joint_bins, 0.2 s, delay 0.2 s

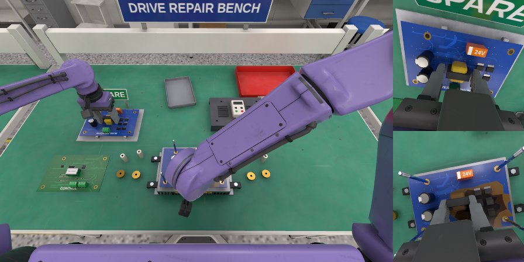R joints 134 5 63 133 -75 -70 144, 335 9 76, 45 0 -89, 0 -100 0, 39. L joints 109 56 58 90 -53 -89 56, 542 337 40, 0 0 -100, 0 -100 0, 51. Torso joints 718. Base. Head 0 56. Camera 121 0 573, 57 0 -82, 0 -100 0

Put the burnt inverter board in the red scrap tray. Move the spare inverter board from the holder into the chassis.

135 134 134 129 141 125 120 54 129 128 128 129 129 126 129 46 128 128 128 128 128 128
